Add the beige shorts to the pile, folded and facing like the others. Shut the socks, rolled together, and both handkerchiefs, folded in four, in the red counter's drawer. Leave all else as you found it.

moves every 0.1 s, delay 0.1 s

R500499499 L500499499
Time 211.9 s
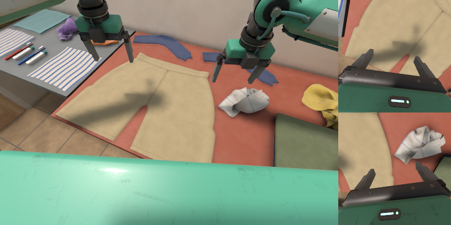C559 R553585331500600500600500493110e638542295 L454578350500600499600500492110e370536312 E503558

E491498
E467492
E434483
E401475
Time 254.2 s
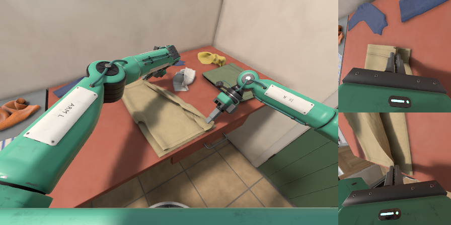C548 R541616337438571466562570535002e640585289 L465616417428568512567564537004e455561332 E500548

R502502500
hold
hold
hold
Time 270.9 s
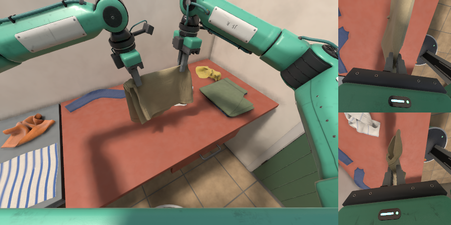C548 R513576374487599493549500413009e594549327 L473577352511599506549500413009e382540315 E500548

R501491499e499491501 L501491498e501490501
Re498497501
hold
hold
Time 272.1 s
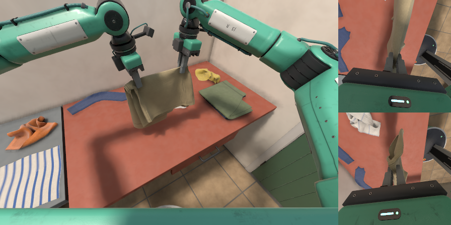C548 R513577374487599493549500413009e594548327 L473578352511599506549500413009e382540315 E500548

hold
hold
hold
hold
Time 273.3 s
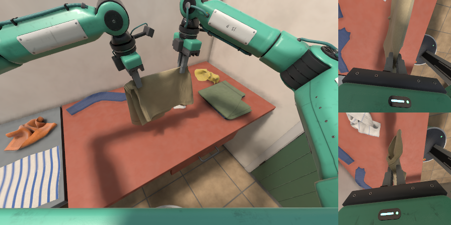C548 R513577374487599493549500413009e595549327 L473578352511599506549500413009e383540316 E500548

B531473470
B538466463
B543461458
B546458455
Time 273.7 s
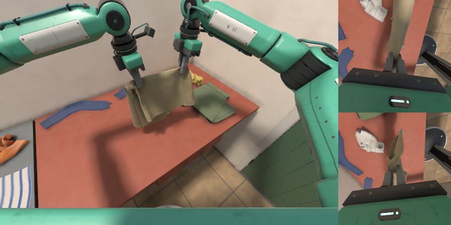C548 R513578375486599492549500413009e591549326 L474579352511599506549499413009e380540311 E500548

B547456453
R500497497 B546457453
B544460455
B540463459
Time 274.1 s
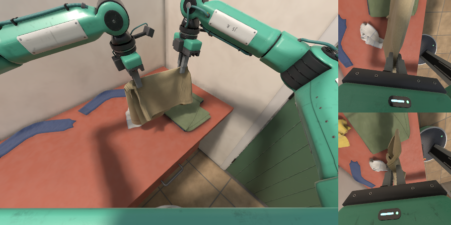C548 R513578374486599492549500413009e590549325 L473578351511599506549500413009e378539310 E500548

B534469467
B527476473
B517485482
B508493491
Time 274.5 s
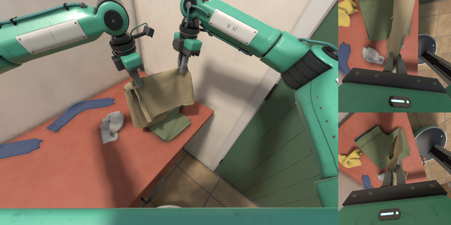C549 R512578373486599492549500413009e592548325 L473578351510599506549500413009e379539312 E500548

hold
hold
hold
hold
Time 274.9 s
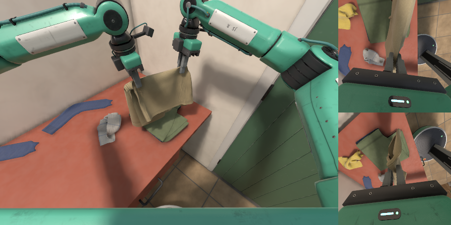C548 R513577374486599493549500413009e595549327 L473578352511599506549500413008e382539315 E500548

hold
hold
hold
hold
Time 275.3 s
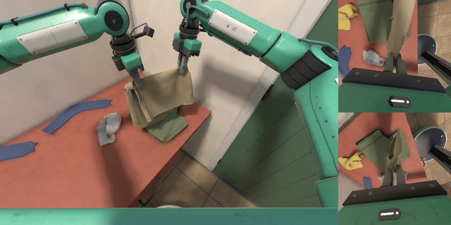C548 R513578374486599492549500413009e594549326 L473578352511599506549500413008e382540315 E500548

hold
hold
hold
hold
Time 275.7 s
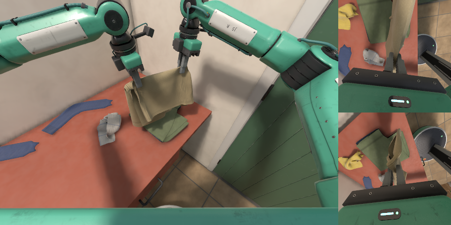C548 R513577374486599493549500413009e594549327 L473578352511599506549500413008e382540315 E500548

hold
hold
R502499500500501500500 L501499501500501500500
R503499501500503500500 L501499505500503500500
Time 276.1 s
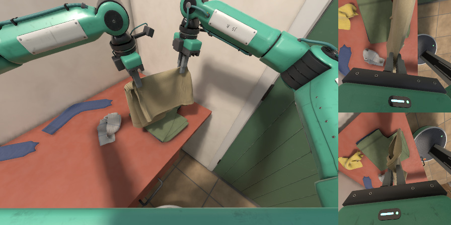C548 R513577374486599493549500413009e594549327 L473578352511599506549500413008e382540315 E500548

R505499503500504500500 L502499509500505500500
R507499504500505500500 L502498512500506500500
R509499505500507500500 L503498515501507500500
R510499506500509500500 L503499518501508500500
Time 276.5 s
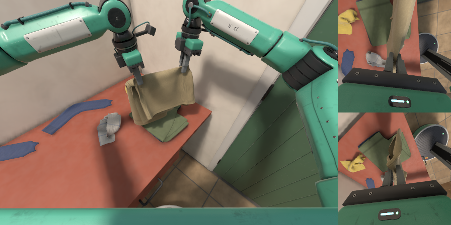C548 R515578376486599493543500410009e595549326 L474578357512599505543499410008e384540316 E500548

R510498506500510500500 L504499521500510501500
R510499507500511500500 L504499523500512501500
R510499507501511500500 L505499524501512500500
R510499506501511500500 L505499524501512500500
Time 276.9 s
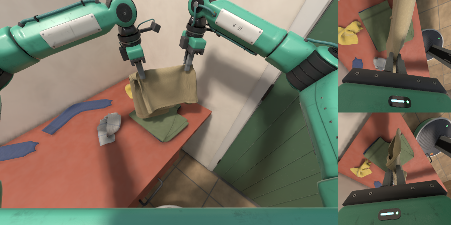C548 R519578379485599495528500404009e597549325 L475579367512599503528500404008e389542320 E500548

R508499505500512500500 L505499523501512500500e517500509
R507499505500512500500 L505499523501512500500e518499509
R507499505501511500500 L504499523501511500500
R507499504502512500500 L505500523501511500500
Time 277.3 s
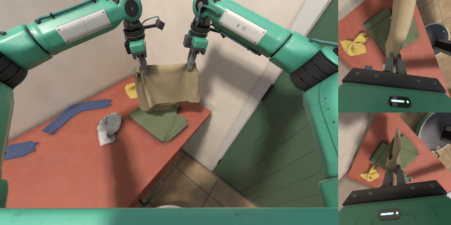C548 R522578382484599498511500401009e600549325 L477579377512599501511500401008e395542323 E500548

R507500503501512500500 L505500523502512500500
R506500503501511500500 L505500522502512500500
R505501504501511499500 L505500521502512500500
R504501503501512499500 L505500521501512500500
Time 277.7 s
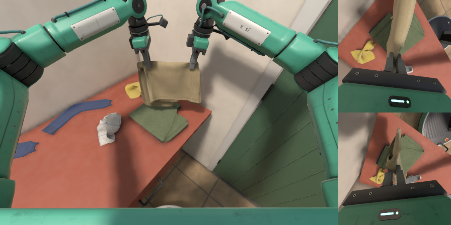C548 R525578384484599503494502400009e602549324 L479579388512599501493502400008e403543327 E500548

R504500502501512500500 L506500521501511500500
R504501502501512500500 L507501520502511500500
R503501502501512500500 L508501519502512500500
R502502501502511499500 L508501518502512499500
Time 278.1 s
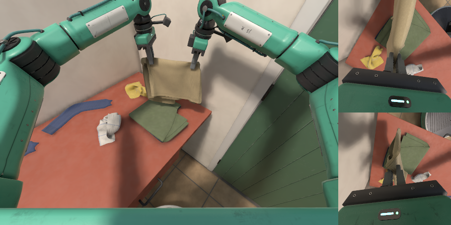C548 R527579386485599507476503403009e603548323 L482580397513599500476503403008e412544329 E500548

R502503501502511499500 L508503518503511499500e524500505
R501503501503511499500 L508504518503511499500
R501504501503511498500 L509504517503512499500
R501506501503512498500 L509506517503512499500
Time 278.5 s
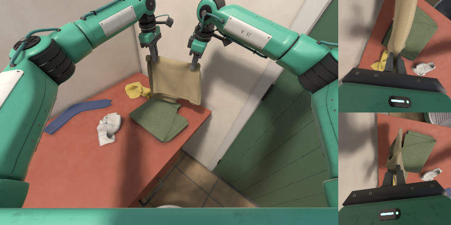C548 R528581387488599512460507409009e604549322 L486582406514599500460506409008e422544331 E500548

R501508501502512499500 L509507517503511499500
R501508501502511499500 L509508516503511498500
R501507500502510499500 L509508514503510498500
R500506500502509499500 L507507511503509499500
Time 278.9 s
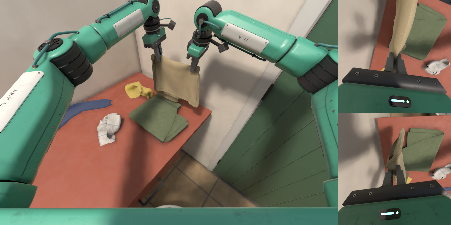C548 R528585388493598517445510417009e604549322 L490586414517599501445511417008e433546333 E500548

R500505499502507499500 L506505508502508499500
R499504499502506499500 L505504506502506499500
R499503499501505499500 L503503504502504500500
R499501499501503499500 L501501502501503500500
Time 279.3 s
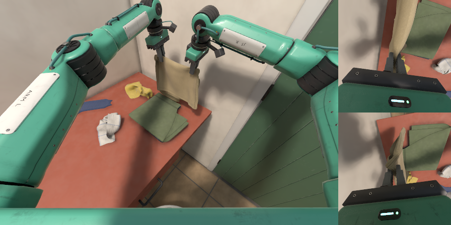C548 R528588389496598520437513424009e604550322 L493589418518598502437513424008e442547333 E500548

R499500499 L501500500501502500500
hold
hold
hold
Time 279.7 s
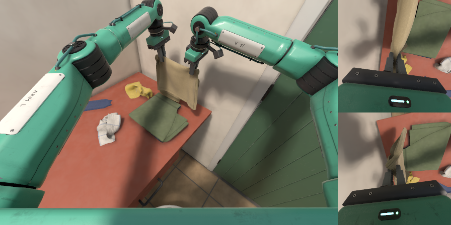C548 R528588389497598521435514425009e604550323 L494589419518598503435514425008e446547333 E500548

hold
hold
L497498495
R499498498
hold
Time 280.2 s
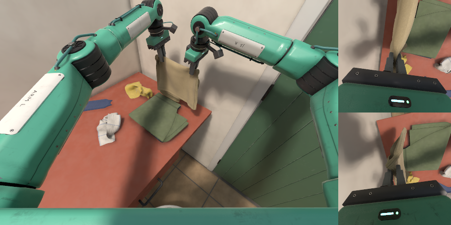C548 R528588389497598521435514425009e604550322 L494589419518598503435514425008e445547333 E500548

hold
hold
hold
hold
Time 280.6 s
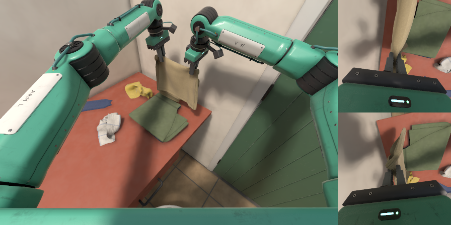C548 R528588389497598521435514425009e604550323 L494589419518598503435514425008e444547333 E500548

hold
hold
hold
hold
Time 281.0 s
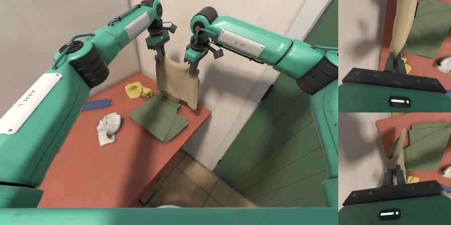C548 R528588389497598521435514425009e604550323 L494589419518598503435514425008e444547333 E500548

hold
hold
R497500496 L497500495501500499500
R495502494501500499500 L495502492
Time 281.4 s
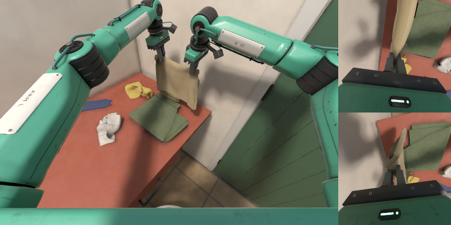C548 R528588389497598521435514425009e604550323 L494589419518598503435514425008e444547333 E500548

R492505491503500498500 L491505489502500498500
R489507488503500497500 L489506487503501497500
R488509485504500496500 L487508485504501496500e458509496
R486511483505500496500 L486510483505500495500
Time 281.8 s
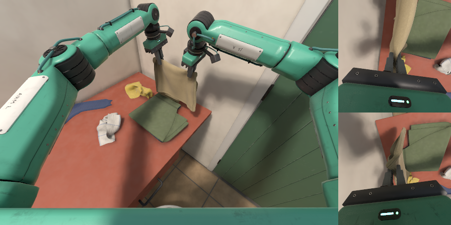C548 R526590386499597523436517425009e603551323 L491591416520598505436517425008e430550333 E500548

R486513482505500496500 L485512482505500495500
R487514483504500496500 L486513483505500496500
R488514484504500496500 L487514484505500496500
R488515484505500496500 L488515484505500496500
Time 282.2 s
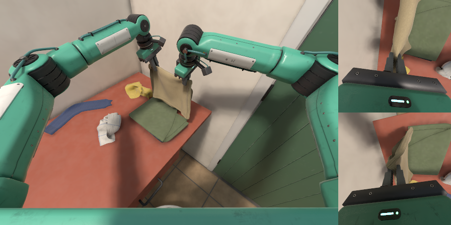C548 R520597379505595531437527427009e602552324 L485597409527596513437527427008e411555330 E500548

R487515484505500496500 L487515484505500495500
R487515484505500496500 L487515484505501495500
R487515484505500495500 L487515484505501496500
R488515484505500495500 L488514484505500496500
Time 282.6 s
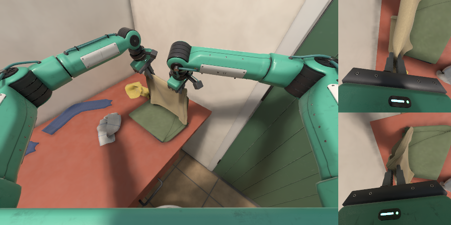C548 R514604373511592537439536429009e598554326 L479605402533592520439537430008e396562325 E500548

R488516484505500495500 L488515485505500495500e475513485
R488515484505500496500 L488515485505500495500e475510484
R488515484506500496500 L488515484506500495500e477513484
R489516484506500495500 L488515484506500495500e478516483
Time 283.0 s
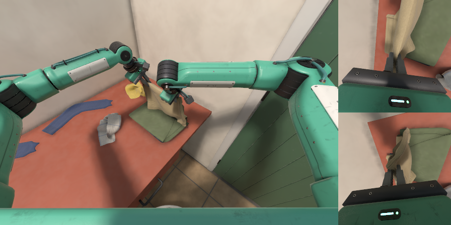C548 R509611366517588544442545432009e591556328 L474612396539588526442546433007e385567318 E500548

R489515485505500495500 L489515485505500496500e480514483
R489517485505500496500 L489516485505500496500e480512482
R489517485505500496500 L489516486506501495500
R489517485505500495500 L489517485505501495500
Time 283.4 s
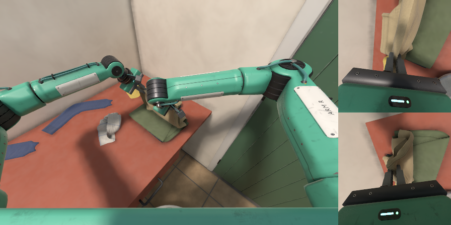C548 R504618361523583551445555437009e583559330 L469619390545583533445555437007e375572310 E500548

R490516486505500495500 L489517485505500496500
R490516486505500496500e475507502 L490517486505500496500
R490517485505500496500e473501502 L491517487505500496500
R490518485505500496500e471494502 L490518486505500496500
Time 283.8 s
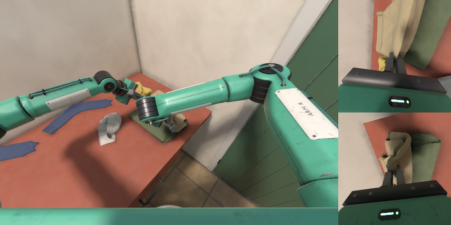C548 R499626355529577557449563441009e573563332 L464627384550577539449563441007e367577302 E500548

R490518486505500496500e468492501 L489519486505500496500
R490516487505500496500e468492500 L490516487505500495500e495507490
R492515488504500497500e472499499 L492515488505500496500e491507485
R494513491503500497500 L494512490504500497500e493510486
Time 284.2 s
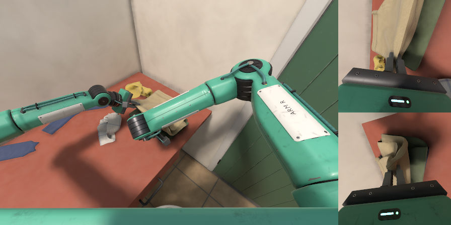C548 R494633349534570563454570446009e560559333 L459635379555571544453570446007e361581294 E500548

R496510493503500498500 L496510493503500498500e496507491
R497507494502500499500 L497507495502500498500e497504494
L499503496501500499500
R500500498
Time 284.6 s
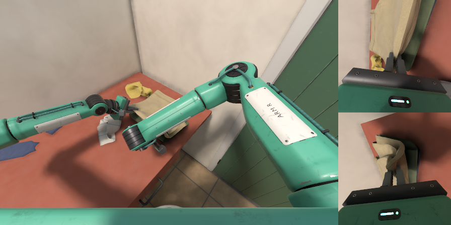C548 R491638346536567565456574449009e553562332 L457640376558567547456574449007e358583289 E500548

hold
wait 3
R502499499 L502499500
L503499501
hold
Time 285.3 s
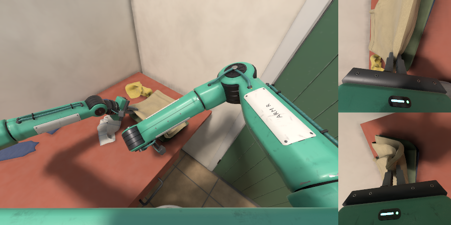C548 R491639346536567565456574449009e553562332 L457640376558567547456574449007e358583289 E500548

hold
R501500499501500499500 L501499499501500500500
R500502498 L500501498502500499500
R499505497502500498500 L499505497503500498500
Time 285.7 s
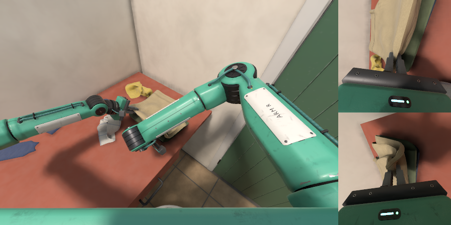C548 R491639346536566566456574449009e553562332 L457640376558566548456574450007e358584289 E500548

R498509496504500497500 L497509496504500497500
R497512495505500496500 L496512496505500496500
R497511496505500496500 L497511496504500496500
R498507497 L498508496503500498500
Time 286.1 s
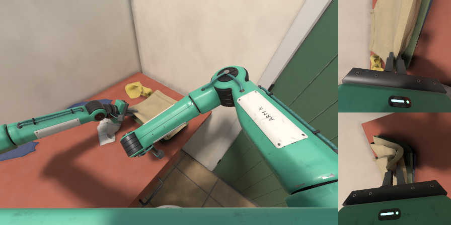C548 R490643345539561569459578453009e547565331 L456644375561561551459579454007e357586286 E500548

R500503498501500499500 L500503498502500499500
R501501499 L501500499
R501500499
hold
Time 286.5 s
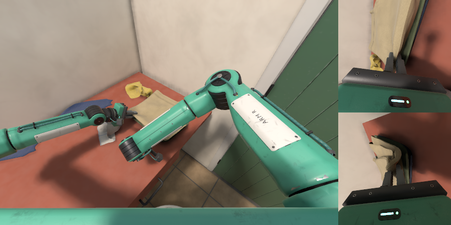C548 R489645345540558571462581455009e544567331 L455646375562558553462581456007e356587285 E500548

R501500499500500500516 L501500499500500500518
hold
hold
hold
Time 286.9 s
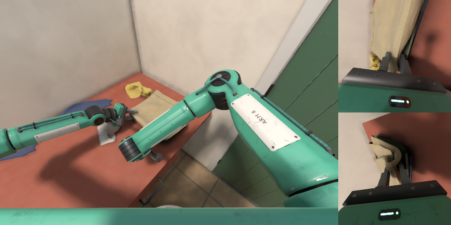C548 R489645345540558571462581455025e544567331 L455646375562558552462581456025e357587285 E500548

R501498498 L501498498
R499496495 L498495496
R496493491 L495492493
R492490486500500500503 L491489490
